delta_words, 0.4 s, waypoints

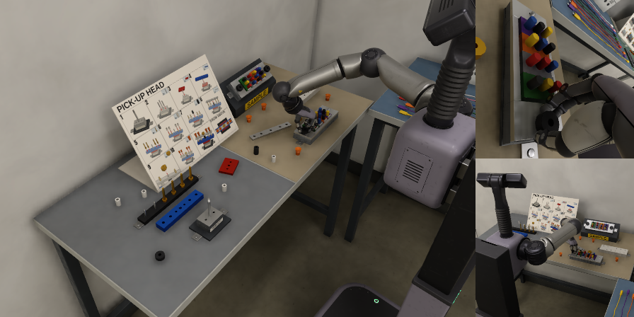R 241 939 1254, 1 100 0, 98 -1 20, 17, tips 9 23 104, 21 50 105, 5 55 106, -9 37 47. Base. Camera 1833, 0 65 76, 100 0 0

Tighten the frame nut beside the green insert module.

R right 2 near 3 cw 4 close 17t508525492i496489495m499483493r500500500 B500500500
